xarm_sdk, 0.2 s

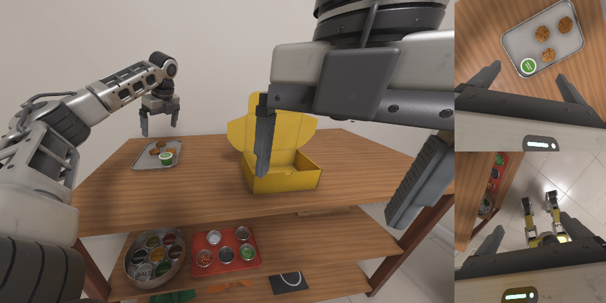R 274 54 232, 0 0 -100, 0 -100 0, 110. L 421 570 152, -2 34 -94, 100 7 0, 110. Base. Head 36 27. Camera 114 53 334, 73 52 -45, 58 -81 0
right.set_servo_cartesian([274.3, 54.0, 231.8, -180.0, 0.0, 0.0])
right.set_gripper_position(850)
left.set_servo_cartesian([420.6, 570.5, 152.4, -180.0, -19.7, 94.1])
left.set_gripper_position(850)
base.move(0.0, 0.0, 0.0)
head.move(35.7, 26.7)

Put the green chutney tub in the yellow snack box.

right.set_servo_cartesian([274.2, 54.1, 231.6, -180.0, 0.0, 0.0])
left.set_servo_cartesian([420.6, 570.5, 142.4, -180.0, -19.7, 94.1])
left.set_gripper_position(788)
